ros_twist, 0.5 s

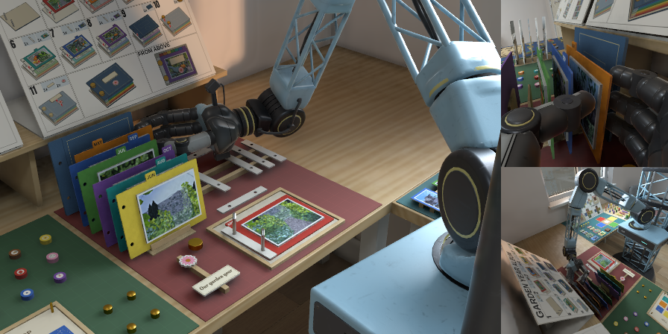R 722 132 93, 22 97 -6, 96 -23 -16, 12, tips 0 -1 169, 30 34 178, 0 35 178, -30 34 178. Camera -335 735 747, 68 -54 -50, -62 -78 0

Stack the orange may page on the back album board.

twist: {linear: {x: 0.000, y: 0.000, z: 0.000}, angular: {x: 0.00, y: 0.00, z: 0.00}}
gripper: {position: 0.000}
thumb: {thumb_x: 0.000, thumb_y: 0.014, thumb_z: -0.010}
index: {index_x: 0.000, index_y: -0.046, index_z: -0.012}
middle: {middle_x: 0.000, middle_y: -0.046, middle_z: -0.011}
ring: {ring_x: 0.000, ring_y: -0.045, ring_z: -0.012}
